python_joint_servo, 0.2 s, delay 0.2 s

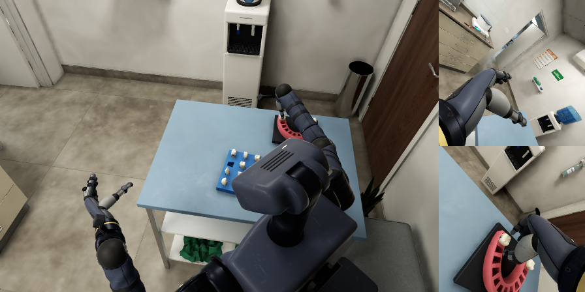R joints 42 48 -13 57 19 -75 25, 575 -652 953, -19 -12 -97, 71 -70 -5, 26, tips 15 18 124, 15 76 125, 6 43 71, -10 41 62, -21 40 56. L joints 11 18 15 139 40 -66 87, 511 217 1228, 58 -81 -5, -81 -58 5, 96, tips 15 12 123, 21 -106 124, 4 -106 125, -13 -107 122, -28 -104 102. Torso joints 766. Base. Camera -101 321 1997, 50 -43 -75, -64 -77 1
right.servo_j([0.735, 0.837, -0.230, 0.998, 0.326, -1.305, 0.436])
right.gripper.move(0.026)
right.move_thumb(0.015, 0.018, 0.124)
right.move_index(0.015, 0.076, 0.125)
right.move_middle(0.006, 0.043, 0.071)
right.move_ring(-0.010, 0.041, 0.062)
right.move_little(-0.021, 0.040, 0.056)
left.servo_j([0.198, 0.317, 0.253, 2.432, 0.692, -1.151, 1.511])
left.gripper.move(0.096)
left.move_thumb(0.015, 0.012, 0.123)
left.move_index(0.021, -0.106, 0.124)
left.move_middle(0.004, -0.106, 0.125)
left.move_ring(-0.013, -0.107, 0.122)
left.move_little(-0.028, -0.104, 0.102)
torso.move(0.766)
base.move(0.000, 0.000, 0.000)

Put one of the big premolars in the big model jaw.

right.servo_j([0.457, 0.938, -0.195, 1.499, 0.515, -1.379, 0.346])
right.gripper.move(0.027)
right.move_middle(0.006, 0.043, 0.074)
right.move_ring(-0.010, 0.041, 0.064)
right.move_little(-0.022, 0.040, 0.057)
left.servo_j([0.200, 0.317, 0.252, 2.431, 0.691, -1.153, 1.512])
